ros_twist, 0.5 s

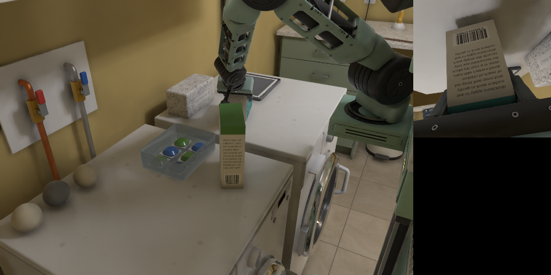R 653 -229 90, 18 -68 -71, 97 26 0, 69. Camera 177 785 591, 44 -74 -51, -86 -50 -3

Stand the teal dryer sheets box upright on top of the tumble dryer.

twist: {linear: {x: -0.001, y: 0.001, z: -0.036}, angular: {x: -0.01, y: 0.00, z: 0.00}}
gripper: {position: 0.108}
